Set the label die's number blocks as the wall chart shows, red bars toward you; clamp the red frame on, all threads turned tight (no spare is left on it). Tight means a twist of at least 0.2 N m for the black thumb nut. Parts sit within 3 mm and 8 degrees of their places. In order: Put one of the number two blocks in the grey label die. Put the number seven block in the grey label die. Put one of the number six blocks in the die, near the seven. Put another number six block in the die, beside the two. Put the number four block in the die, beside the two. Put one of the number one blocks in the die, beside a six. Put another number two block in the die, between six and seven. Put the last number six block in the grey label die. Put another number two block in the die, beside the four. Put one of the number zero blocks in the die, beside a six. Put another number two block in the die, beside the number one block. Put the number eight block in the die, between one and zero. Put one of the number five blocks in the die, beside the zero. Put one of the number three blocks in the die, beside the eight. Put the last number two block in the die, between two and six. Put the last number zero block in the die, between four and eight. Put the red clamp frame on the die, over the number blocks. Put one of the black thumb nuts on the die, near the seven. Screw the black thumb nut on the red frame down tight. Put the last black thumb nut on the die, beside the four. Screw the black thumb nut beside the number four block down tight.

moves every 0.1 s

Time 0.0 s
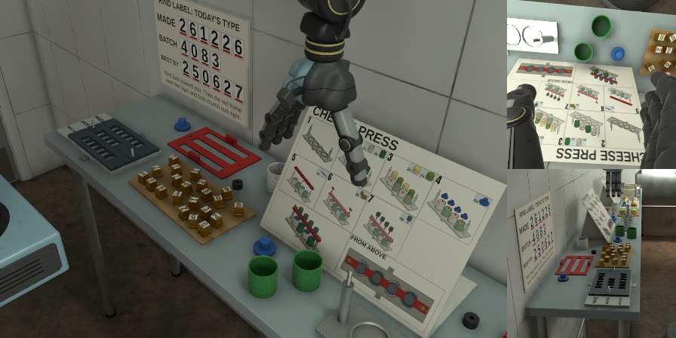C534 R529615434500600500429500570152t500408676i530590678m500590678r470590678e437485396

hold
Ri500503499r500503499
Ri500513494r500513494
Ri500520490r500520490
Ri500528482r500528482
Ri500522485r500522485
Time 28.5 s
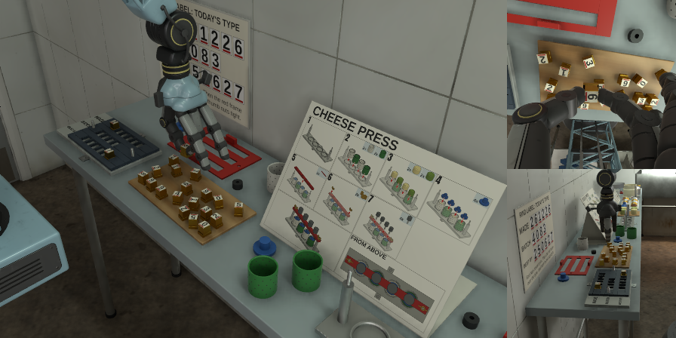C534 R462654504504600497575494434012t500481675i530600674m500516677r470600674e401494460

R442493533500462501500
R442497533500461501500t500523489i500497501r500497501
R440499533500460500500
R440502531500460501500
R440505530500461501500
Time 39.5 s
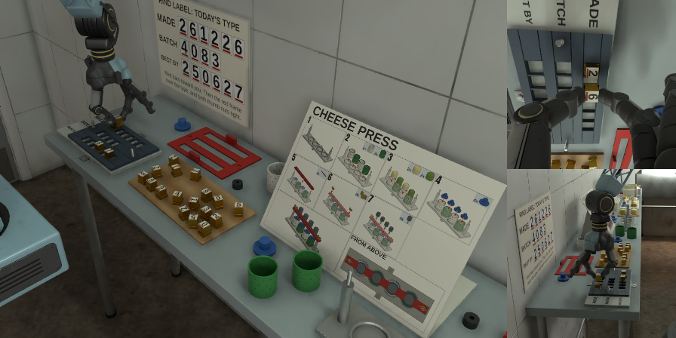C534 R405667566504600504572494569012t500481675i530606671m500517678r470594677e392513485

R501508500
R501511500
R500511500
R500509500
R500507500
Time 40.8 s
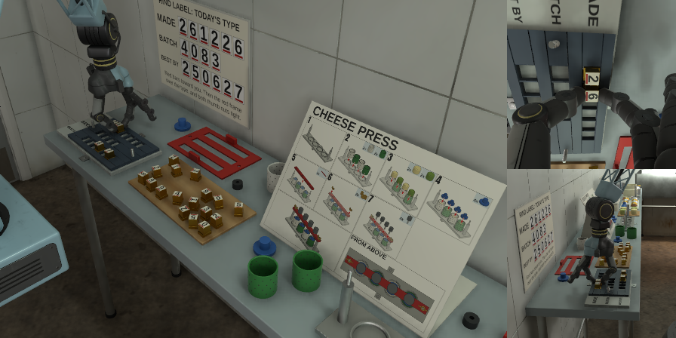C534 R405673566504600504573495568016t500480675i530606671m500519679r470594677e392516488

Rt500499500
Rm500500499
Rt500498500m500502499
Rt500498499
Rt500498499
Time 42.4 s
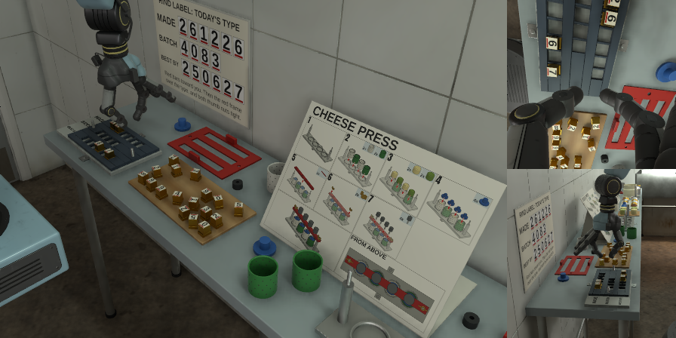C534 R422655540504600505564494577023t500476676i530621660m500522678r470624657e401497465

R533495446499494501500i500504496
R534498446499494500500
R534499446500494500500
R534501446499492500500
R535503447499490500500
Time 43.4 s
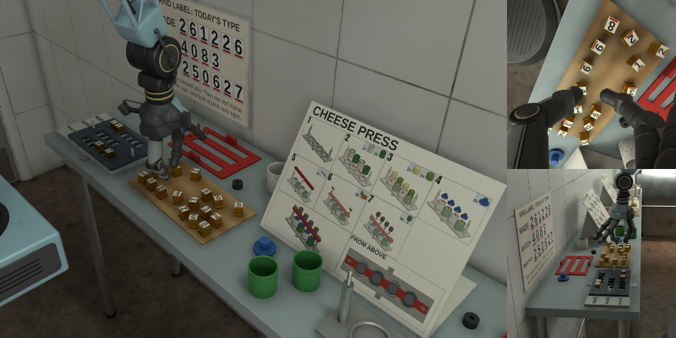C534 R454660491502600506533494594023t500476676i530621661m500522678r470624657e424490440

R512519485499491500500
R504512495
hold
hold
hold
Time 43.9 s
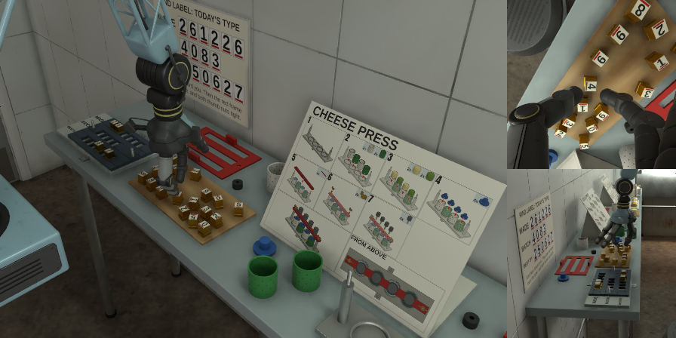C534 R458667485501600505522495597023t500476676i530621661m500522678r470624657e430492442

R500505500
R500510500
R500514500
R499515500
R500514500
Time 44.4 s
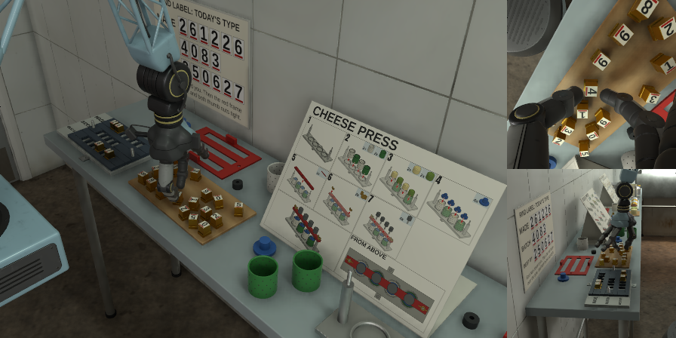C534 R458672485501600505522495597023t500476676i530621661m500522678r470624657e433495446

R500511500
R500505500
hold
hold
Rt500503500i500504496m500497500
Rt500505500m500496500
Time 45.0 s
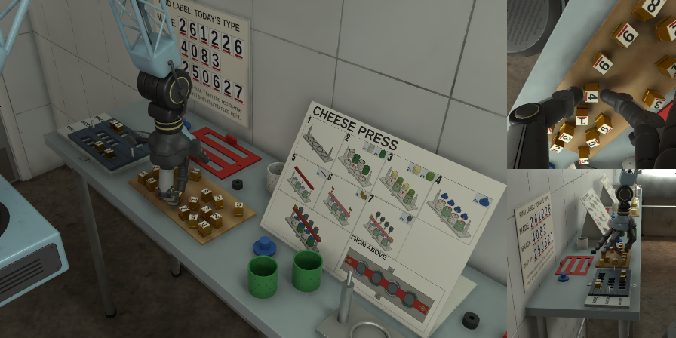C534 R458675485501600505522495597022t500476676i530621661m500522678r470624657e434497448

hold
Rt500505500m500496500
Rt500501500m500499500
Rt500510496i500502498m500485494r500497503
Rt500519491i500499501m500470486r500493506
Rt500524488i500495504m500464480r500493506
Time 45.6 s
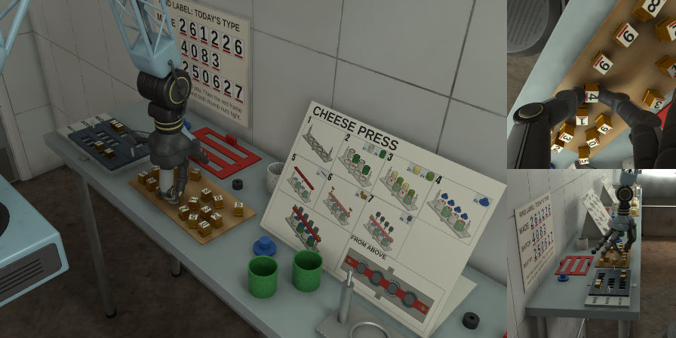C534 R458675485501600505522495597014t500481676i530619662m500518678r470623658e434497448

R500494500t500523489i500494505m500466482r500492506
R499482501t500523489i500493505m500465481r500492506
R494472508500502500500t500524489i500493505m500464481r500492506
R486469518500504500500i500494504r500492505
R476472531500505500500i500494504r500492505e471488495
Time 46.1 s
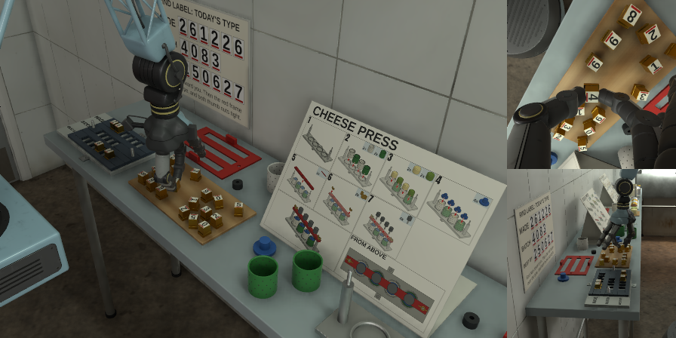C534 R456666487501600505524495597012t500482675i530610669m500517677r470611668e427492443

R468475541500506500500r500492505e472492502
R463477547500507500500i500497502r500492505e471495508
R460479550500506500500
R458483551500505500500
R458486551500504500500
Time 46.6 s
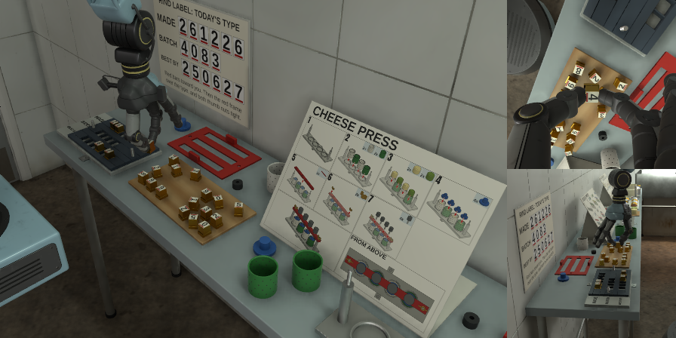C534 R436653513502600505535495593012t500482675i530605672m500517677r470600674e411489447

R457491550500504500500
R455496550501506500500
R454502550501508500500
R454507549501510501500
R456512549501513501500
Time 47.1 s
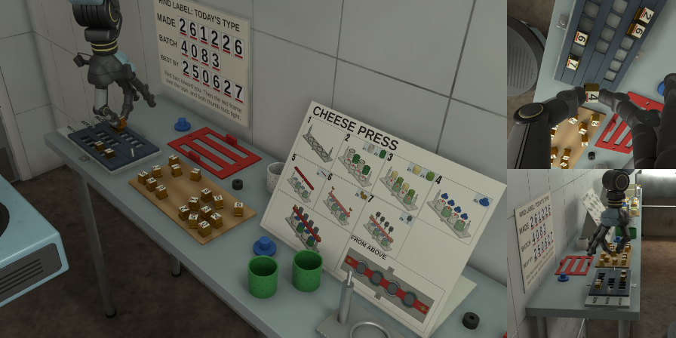C534 R415652537503600504545495589012t500482675i530605672m500517677r470600675e399495462

R457517548501516500500
R459521545500517500500
R465524539501518500500
R476523528501515500500
R486520516501509500500
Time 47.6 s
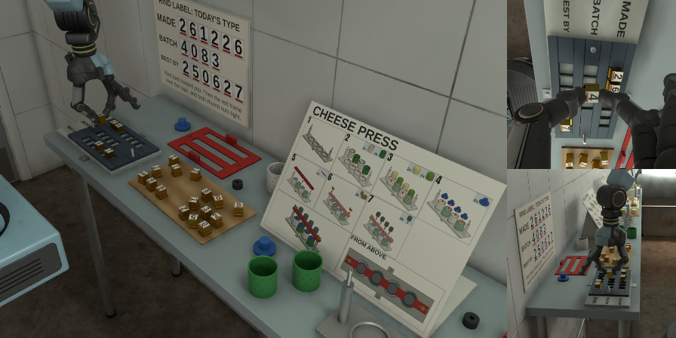C534 R394663561504600503571495570012t500482675i530605672m500517677r470600675e386509480

R495514507501504500500
R499507502
hold
hold
R501499500501500500500
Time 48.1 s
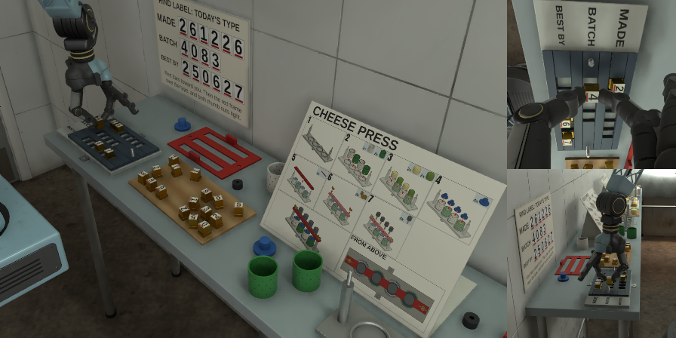C534 R392667563504600503573495568012t500482675i530605672m500517677r470600675e384512483

hold
hold
R500505499
R499509499
R499512499
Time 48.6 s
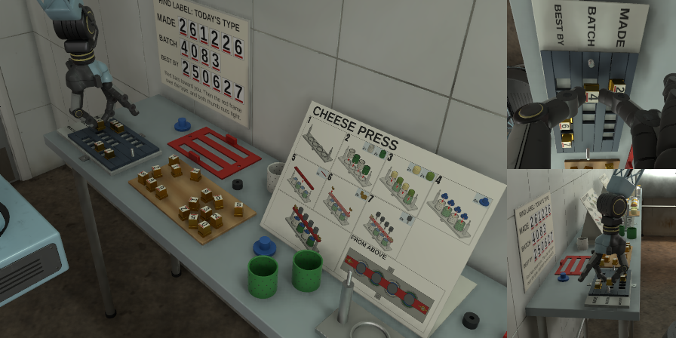C534 R392668563504600504573494568012t500482675i530605672m500517677r470600675e384512484

R499511500
R500509500
R500506500
hold
hold
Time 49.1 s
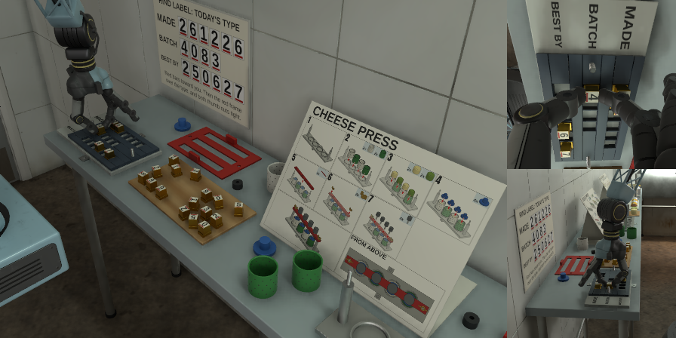C534 R392673563504600504573494568012t500482675i530605672m500517677r470600675e384515486

hold
Rt500512495m500481492
Rt500501500m500499500
Rt500499500m500501500
hold
Rt500499499m500500499
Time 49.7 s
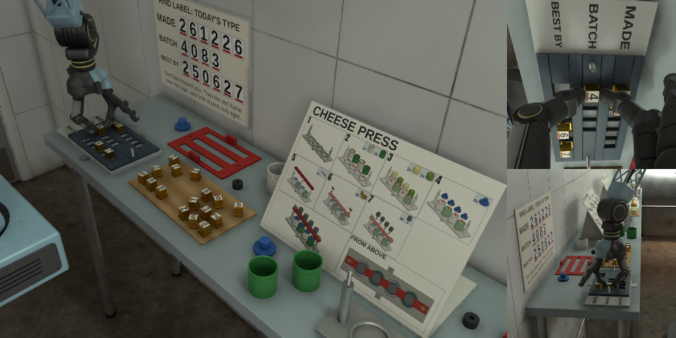C534 R392673563504600504573494568017t500480675i530605672m500520678r470600675e384515486

hold
Rt500498499m500501499
hold
R501494499
R502483498500501500500t500499500i500502498r500503498
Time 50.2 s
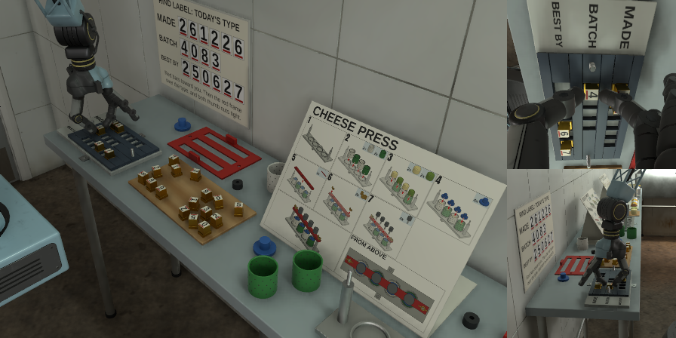C534 R392671562504600504573494568020t500478674i530605672m500521677r470600675e384514486

R508474492500503500500t500499501i500511493m500500501r500514491
R517471483500505500500t500498501i500512492m500501501r500519487
R528474473499508500500i500514490
R536476464499511500500i500511491r500513490
R541480457500513500500
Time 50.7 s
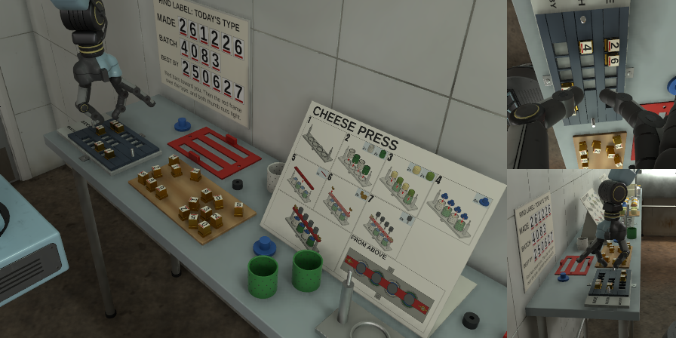C534 R402659552504600503581494559022t500477675i530620661m500522678r470619662e388503474

R544485454500514500500i500504496r500506495
R544491453499515500500i500504496
R543495453499516500500i500505496
R543497452499516500500i500503497
R543498451499516500500i500504496
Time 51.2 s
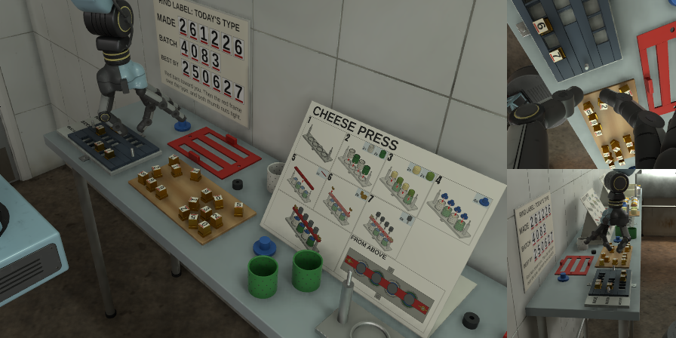C534 R427654525505600502595495532022t500476675i530623658m500522678r470624657e396493460

R543499452499516500500i500502498
R543500452499517500500
R544501452499517500500
R544503452499518499500
R543506453499517499500
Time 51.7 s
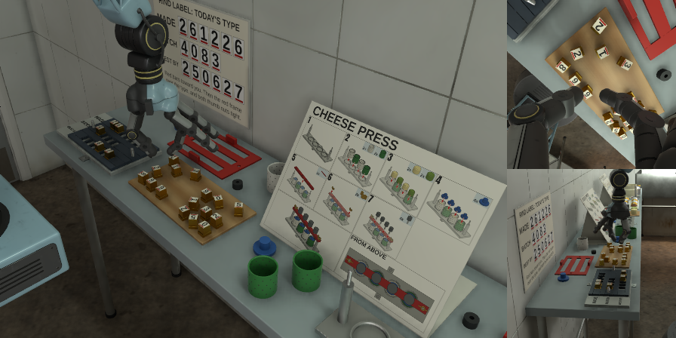C534 R450655499505600500600495501022t500476675i530625656m500522678r470624657e404489451

R542510453500517500500
R540515457500515500500
R534520463499512499500
R524521474499508499500
R514520485499505499500
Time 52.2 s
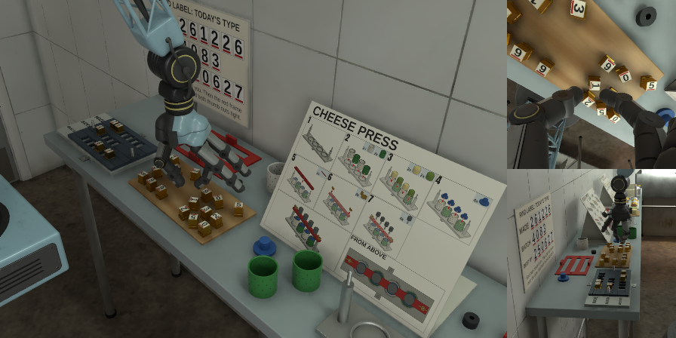C534 R466663481505600499598495480022t500476675i530625656m500522678r470624657e417492450

R507514493
R502507498500501500500
R500501500
hold
hold
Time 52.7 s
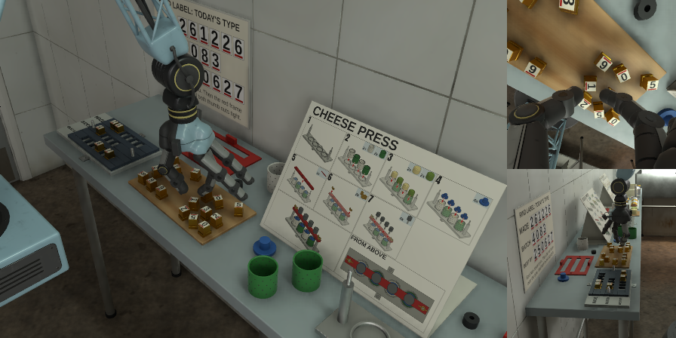C534 R468667480505600499597495478022t500476675i530625656m500522678r470624657e421494452

R500505500500499500500
R500510499
R500514499500499500500
R500515500
R500513500
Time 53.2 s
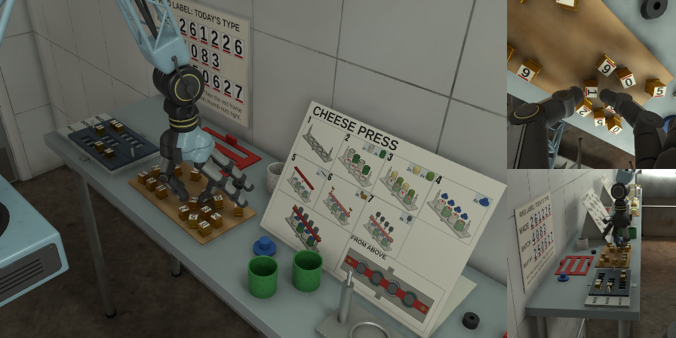C534 R468672480505600499598495480022t500476675i530625656m500522678r470624657e424497455

R500511500
hold
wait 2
R500500500
Rt500501500m500499500
Rt500504500m500496500
